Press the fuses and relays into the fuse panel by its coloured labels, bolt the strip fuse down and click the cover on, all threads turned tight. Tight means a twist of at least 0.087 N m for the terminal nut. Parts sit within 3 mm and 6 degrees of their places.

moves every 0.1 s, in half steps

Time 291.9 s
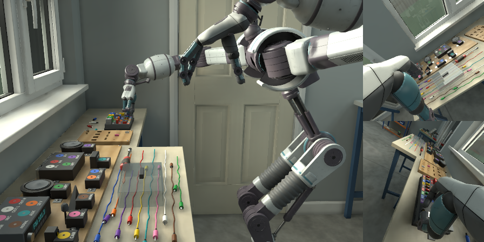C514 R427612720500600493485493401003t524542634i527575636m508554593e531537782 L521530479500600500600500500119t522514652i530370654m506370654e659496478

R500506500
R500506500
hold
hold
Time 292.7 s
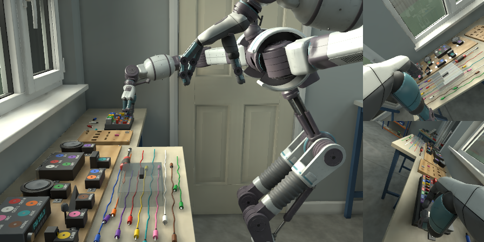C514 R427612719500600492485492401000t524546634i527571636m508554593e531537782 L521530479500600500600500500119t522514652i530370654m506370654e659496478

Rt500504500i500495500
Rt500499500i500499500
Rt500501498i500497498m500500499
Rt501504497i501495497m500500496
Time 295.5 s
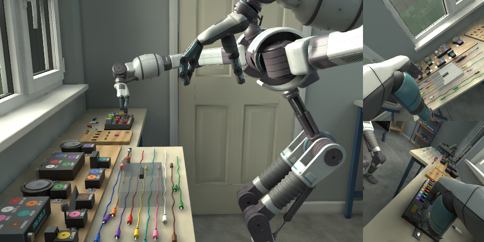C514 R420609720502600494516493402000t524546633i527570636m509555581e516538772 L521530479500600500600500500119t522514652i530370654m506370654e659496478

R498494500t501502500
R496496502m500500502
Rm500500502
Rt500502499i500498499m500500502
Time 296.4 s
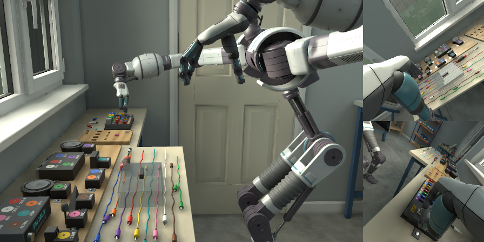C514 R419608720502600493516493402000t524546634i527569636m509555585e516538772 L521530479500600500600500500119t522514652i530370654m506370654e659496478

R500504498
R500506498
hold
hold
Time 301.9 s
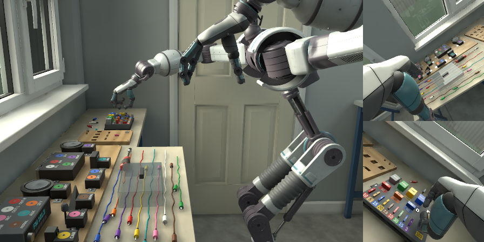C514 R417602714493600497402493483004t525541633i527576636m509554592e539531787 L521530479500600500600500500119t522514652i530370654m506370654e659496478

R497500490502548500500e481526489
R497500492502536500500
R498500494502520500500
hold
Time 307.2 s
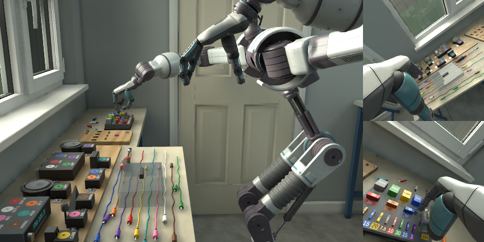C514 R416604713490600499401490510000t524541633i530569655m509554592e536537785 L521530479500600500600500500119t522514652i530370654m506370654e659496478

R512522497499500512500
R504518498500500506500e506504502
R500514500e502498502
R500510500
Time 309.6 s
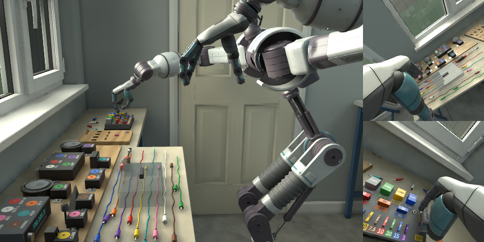C514 R414604718493600499401493510000t524541633i530569655m509554592e536536785 L521530480500600500600500500119t522514652i530370654m506370654e659496478

hold
hold
R497508492500504500500i493545501
R495514484500508500500i491546500
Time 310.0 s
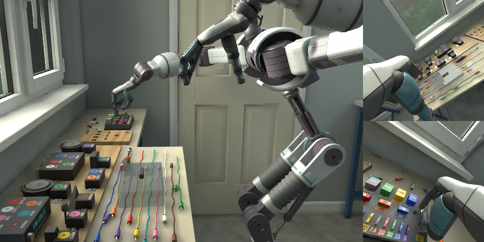C514 R414605717493600498401493512010t524541633i528589658m509554592e536536785 L521530479500600500600500500119t522514652i530370654m506370654e659496478

R493516482502510500500i492535498
R493514484502508500500i496506497e479502489
R497508490500504500500i499493498
R500502496500502500500i500490493
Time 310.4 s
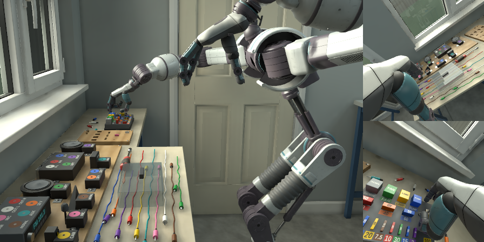C514 R413607714493600499402493517019t524541633i521605654m509554592e532537783 L521530479501600500600499500119t522514652i530370654m506370654e659496478

Ri501489487
Ri503490483
Ri503491487
Rt500497500i502491493
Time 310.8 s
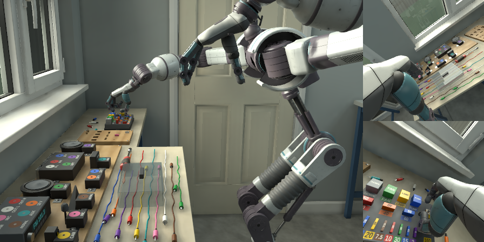C514 R413607714492600500402493517012t524541633i525591636m509554592e532537783 L521530479500600500600500500119t522514652i530370654m506370654e659496478

Rt500495500i501490498
Rt500498500i501490500
Rt500498500i501489500
Ri501495500
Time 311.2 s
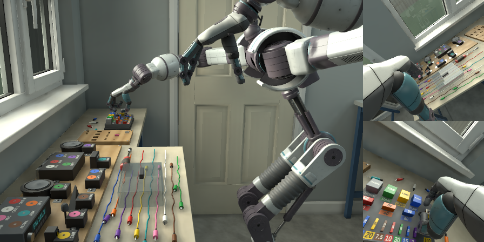C514 R413607714492600500402493517009t524538633i526579635m509554592e532537783 L521530479500600500600500500119t522514652i530370654m506370654e659496478

Rt500501500i501495500
hold
Rt500502500i500498500
Rt500501500
R500506500t501506497i501493496m500500498
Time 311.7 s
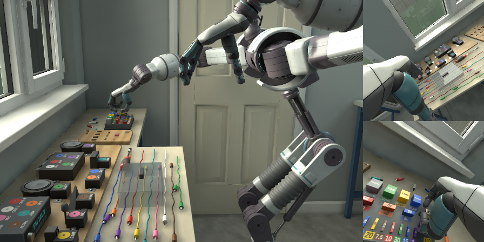C514 R413607714492600500402493517005t524539633i527576635m509554592e532537783 L521530479500600500600500500119t522514652i530370654m506370654e659496478

R500516500t500502500i500499500m500500501
R500522500t501504498i501496498m500500499
R498522500t499499502i499504502m500500501
R498518500m500500501
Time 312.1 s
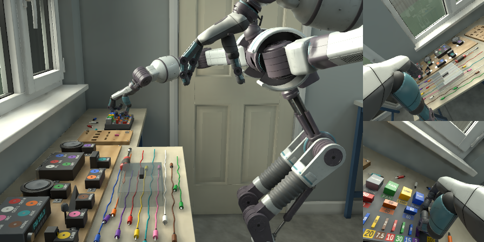C514 R412611714493600500402493517001t524542632i527573634m509554592e531539782 L521530480500600500600500500119t522514652i530370654m506370654e659496478

R500512500
R500506500
Rt500499500
hold
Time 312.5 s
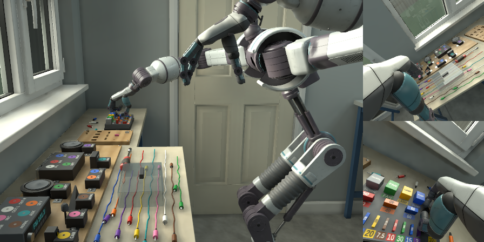C514 R412612714493600499402493517002t524542633i526576635m509554593e531539782 L521530479500600500600500500119t522514652i530370654m506370654e659496478

Rt501498500
Rt501499501
Rt500503500i500496500
Rt500504500i501495500
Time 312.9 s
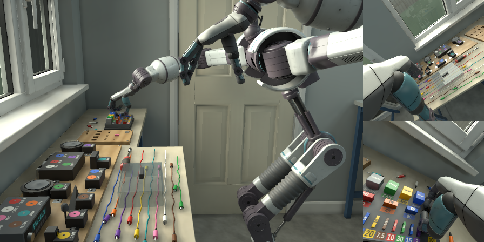C514 R412612714493600499402493517001t524543633i527574635m509554593e531539782 L521530479500600500600500500119t522514652i530370654m506370654e659496478

Rt500504500
Rt501504500i501495500
R500506502i500495500
Rt500503500i500495500
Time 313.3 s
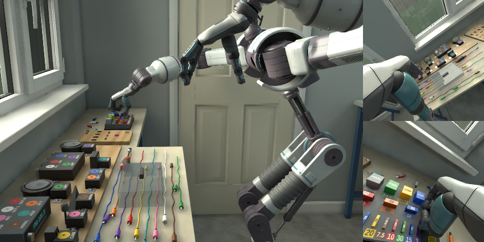C514 R413612714493600499402493517000t524545633i527568636m509554593e531539782 L521530479500600500600500500119t522514652i530370654m506370654e659496478

Rt500499500i499500500
Rt501502499i501498499m500500499
Rt501503498i501497498m500500496
hold
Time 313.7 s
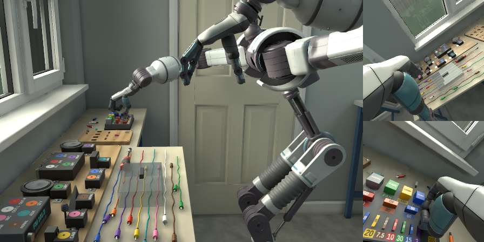C514 R412612714493600499402493517000t524546633i528567635m509554591e531539782 L521530479500600500600500500119t522514652i530370654m506370654e659496478

R500502500t501504498m500500496
R500496500t501503499i500498499m500500496
R500490500t501503499i500498499m500500496
R500484500i500497499m500500496
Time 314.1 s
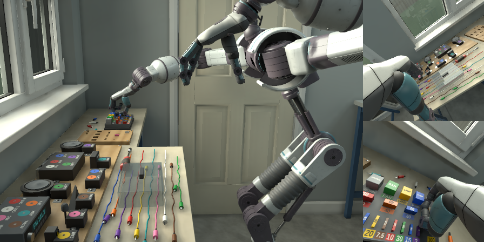C514 R413611714493600499402493517000t524548632i528565634m509555586e532539782 L521530479500600500600500500119t522514652i530370654m506370654e659496478

R498474504500492500500t500503499m500500496
R493468510500478500500m500500496
R493474512500462500500m500500496e515470511
R495490510500448498500t500500501i500500501m500501497e515470511
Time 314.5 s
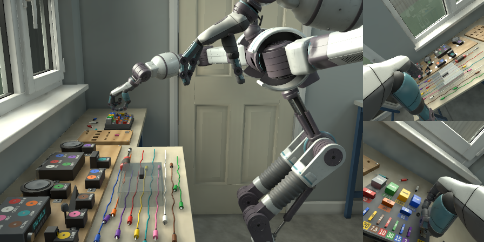C514 R412605716493600499400493496000t524549632i528565634m509555581e534535784 L521530479500600500600500500119t522514652i530370654m506370654e659496478

R493496510500442500500m500501500e513478509
R494502508498442500500t500501500m500500503e508494504
R494500508498446500500i500499499e500500500
R494502506498448500500i500498499m500499503e492504496
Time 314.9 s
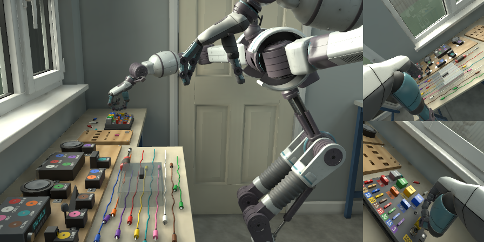C514 R410605717494600496410493456000t524548633i528565635m509555583e535533785 L521530480500600500600500500119t522514652i530370654m506370654e659496478

R494500506498448500500
R494500506500446500500
R494502504500444498500m500500501e473540480
R494500504498442498500e468556474
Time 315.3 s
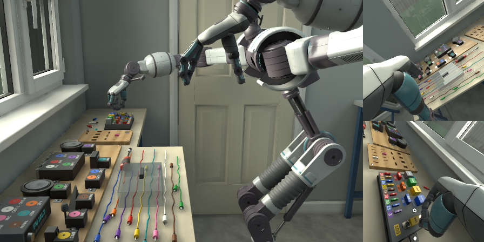C514 R409605718496600494435493424000t524548633i528565635m509554585e531537782 L521530479500600500600500500119t522514652i530370654m506370654e659496478

R494504506498432498500e450558461
R494504508500420498500
R494502504500414498500
R494500504502416498500
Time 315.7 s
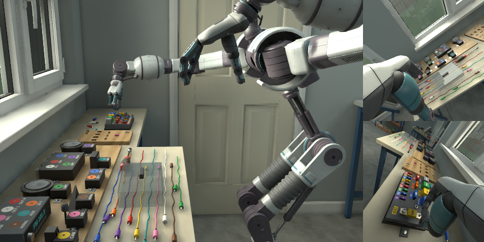C514 R408605719499600492488492401000t524548633i528565635m509554585e518547772 L521530480500600500600500500119t522514652i530370654m506370654e659496478

R496506502502434498500e424502435
R498512502502456498500
R500510504502478498500
R500504502502492498500
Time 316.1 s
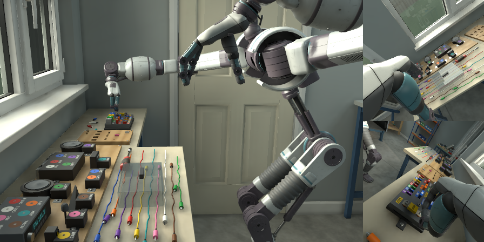C514 R407607719501600492516492402000t524548633i528565635m509554585e507548762 L521530479501600500600499500119t522514652i530370654m506370654e659496478

hold
hold
R502496498502516498500
R502490498502534500500t501500500i500501500m500500502
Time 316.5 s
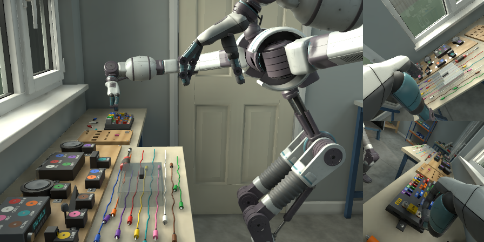C514 R407606719502600493509493401000t524548633i528565635m509554585e508547763 L521531479501600500600499500119t522514652i530370654m506370654e659496478

R504492498500556500500t500496500i499506500m500500503e561492556
R508496497500572500500t500493500i499510500m500501505e578490567
R510500495498580502500i499509500m500502504e588488570
R508500493498580502500m500500503e584480561
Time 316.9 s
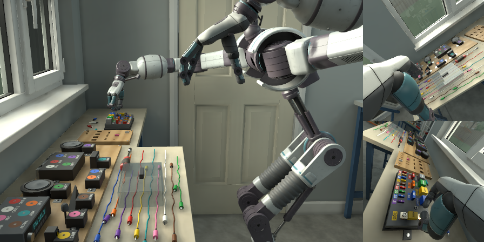C514 R409606718499600494458494410003t524542633i527575635m509556590e522545775 L521530480500600500600500500119t522514652i530370654m506370654e659496478

R508498493498574502500m500500502
R508498493498568504500m500499503
R508502495498562504500
R506500494500558502500
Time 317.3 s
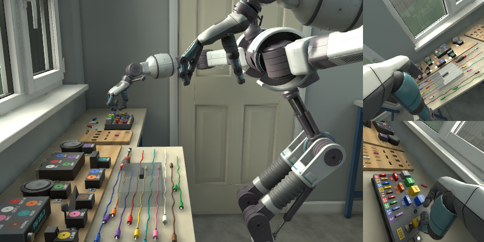C514 R410606717496600495420493440004t524541633i527576635m509555593e533541783 L521530479500600500600500500119t522514652i530370654m506370654e659496478

R506500492500558502500
R506500492500558502500e520516507
R509502491500558502500e512544499
R506504492500558500500e506558492
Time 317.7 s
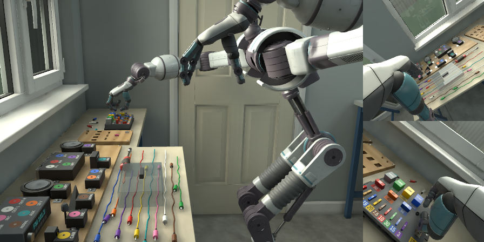C514 R412606715494600497402493479004t524541633i527576635m509554593e537544785 L521530479500600500600500500119t522514652i530370654m506370654e659496478

R504512494500548502500e499554488
R502524494502532502500e499540490
R502530496502516500500
R500526498
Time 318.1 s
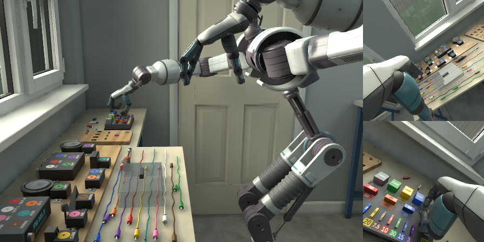C514 R412610715493600498400493500004t524541633i527576635m509554593e537552783 L521530479500600500600500500119t522514652i530370654m506370654e659496478

R502520500
R500512500
R500506500
hold
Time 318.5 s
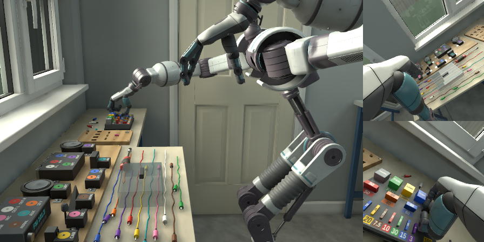C514 R412613715493600498400493500004t524541633i527576635m509554593e537553782 L521530479500600500600500500119t522514652i530370654m506370654e659496478

hold
Rt500501500i500499500
Rt500505500i500495500
hold
Ri500495500
Rt500503500i500495500
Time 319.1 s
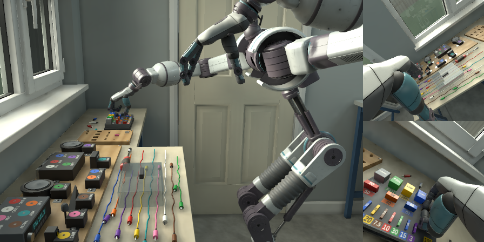C514 R412613715493600498400493500000t524545633i527571635m509554593e537553782 L521530479500600500600500500119t522514652i530370654m506370654e659496478

Rt500503500i500495500
Rt500499500i500499500
Rt501502498i501497498m500500498
Rt502503497i501497497m500499496
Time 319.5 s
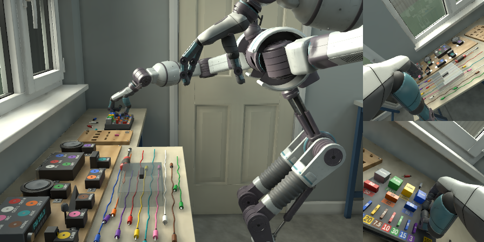C514 R412612715493600498400493500000t524545633i527569636m509555592e537553782 L521530479500600500600500500119t522514652i530370654m506370654e659496478

R500496500t501505498i501496498
R500490500m500500496
R500484500m500500496
R500482502500498500500t501505498i501495498m500500496
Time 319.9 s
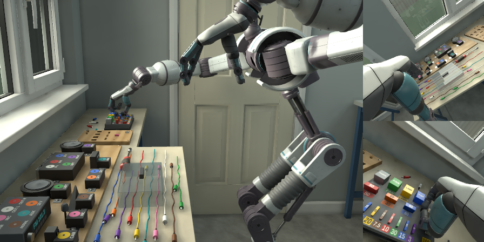C514 R412610715493600498400493499000t524546633i528569636m509554587e537553782 L521530479500600500600500500119t522514652i530370654m506370654e659496478

R496476506500488500500m500500496
R493472510500476500500t500503499i500497498m500500496
R493480510500460500500e505470510
R494494508500446500500i500496498m500501497e503472508
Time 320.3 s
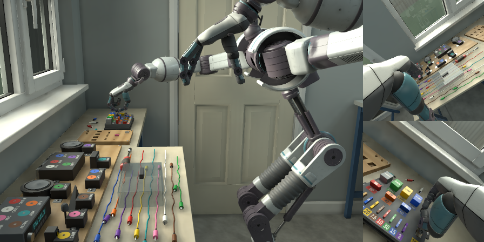C514 R411606716493600498403493477000t524546633i527569636m509554583e538549784 L521530480500600500600500500119t522514652i530370654m506370654e659496478

R494498508498440500500t501505498
R494500508498440500500i501495497m500501498
R492500505498440500500t501506497i501494497m500501498
R492500503498438500500t501507497i501493496
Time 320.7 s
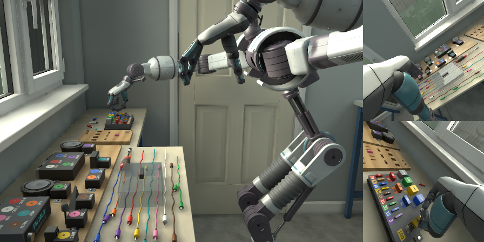C514 R409606718495600495423493437000t524546633i527569636m509556580e536548783 L521530480500600500600500500119t522514652i530370654m506370654e659496478

R494502504500434498500
R494502506500430498500m500500499
R494502504500426498500
R494502504500420498500
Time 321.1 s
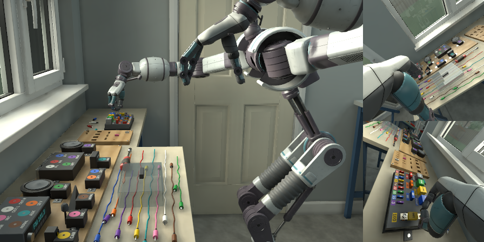C514 R408605719497600493466492406000t524546633i527569636m509556579e525553775 L521530480500600500600500500119t522514652i530370654m506370654e659496478

R494502504500418498500
R494502502502424498500
R496508500502446496500
R500512500502468496500
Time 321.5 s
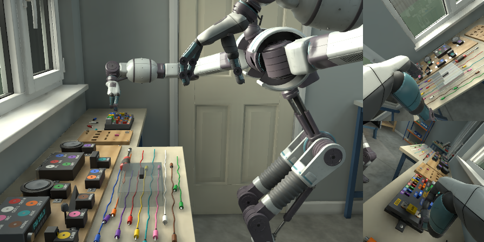C514 R407606719501600492512492401000t524546633i527569636m509556579e509554762 L521530479501600500600499500119t522514652i530370654m506370654e659496478

R502510502502486498500
Rt501506497i501494497
R500500500502498498500t501504498i501496498
Rt501503498i501497498m500500501
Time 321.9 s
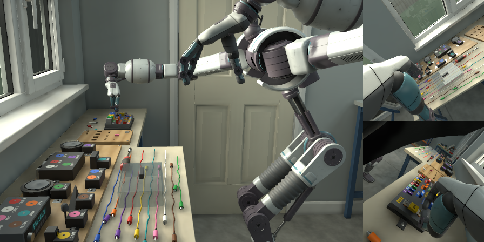C514 R407607719502600493517492402000t524546633i527569636m509556579e507555760 L521530480500600500600500500119t522514652i530370654m506370654e659496478

Rm500500502
hold
R498502502t500503499m500499503
R498506502t500502499m500499503
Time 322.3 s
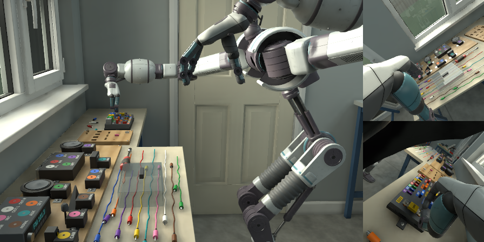C514 R407608719502600493517493402000t524546633i528569636m509555582e506555759 L521530480500600500600500500119t522514652i530370654m506370654e659496478

R498508500i500498499m500499503
R498506498m500500502
R500506500m500500502
R500506500
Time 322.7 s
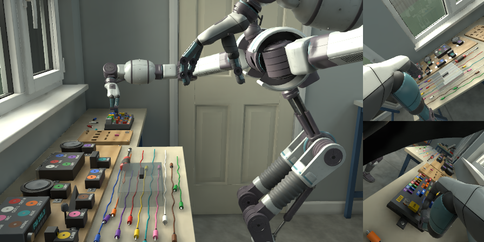C514 R407609719502600493517493402000t524545633i527569635m509555584e506555759 L521530479500600500600500500119t522514652i530370654m506370654e659496478

hold
Rt500503499i500498499
Ri500497499m500500499
R500504500502502500500t500504498m500500498
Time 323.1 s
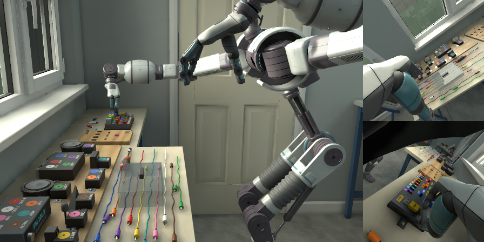C514 R407609719502600493517493402000t524545633i527568636m509555584e506555759 L521530480500600500600500500119t522514652i530370654m506370654e659496478

Rt501504498i501497498m500500497
hold
R498502498m500501498
R498498498
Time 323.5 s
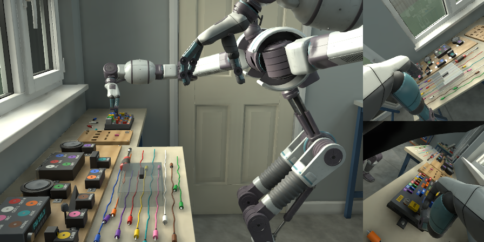C514 R407609719502600493516493402000t524545633i528569635m509555582e507555759 L521530480500600500600500500119t522514652i530370654m506370654e659496478

R500496498
R498496498
hold
R498500500
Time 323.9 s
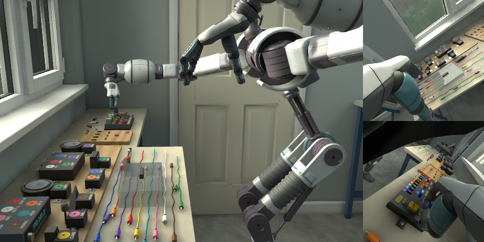C514 R407608719502600493516493402000t524545633i528569635m509556581e506555759 L521530479500600500600500500119t522514652i530370654m506370654e659496478

R498504500
R500506500
R500508500
hold
